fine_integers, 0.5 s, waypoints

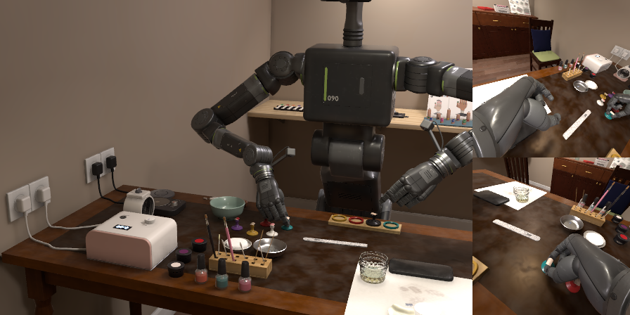R 388 -104 22, -8 45 -89, 98 18 0, 0, tips 15 36 124, 17 56 125, 6 44 68, -10 40 60, -21 40 54. L 490 185 171, -18 -68 -71, -97 26 0, 19, tips 15 -23 124, 16 -71 126, 6 -43 74, -10 -40 66, -21 -38 59. Base. Camera 1889 291 662, -90 -33 -28, -35 94 0
38790,-10394,2156,-17620,-21112,-4213,0,1523,3624,12371,1674,5554,12528,636,4368,6769,-977,4009,6023,-2121,3993,5435,49047,18461,17061,14932,-19406,6199,1887,1529,-2309,12424,1552,-7069,12554,645,-4323,7423,-957,-4033,6555,-2126,-3849,5940,0,0,0

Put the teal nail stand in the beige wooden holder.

38456,-9194,7214,-17427,-21245,-4176,6,1597,4591,12071,1828,4520,12118,639,4372,6331,-977,4109,5723,-2142,4137,5116,49047,18450,17063,14934,-19402,6191,1910,1525,-2251,12431,1543,-7048,12549,638,-4332,7443,-964,-4035,6512,-2105,-3852,5944,1,-10,2
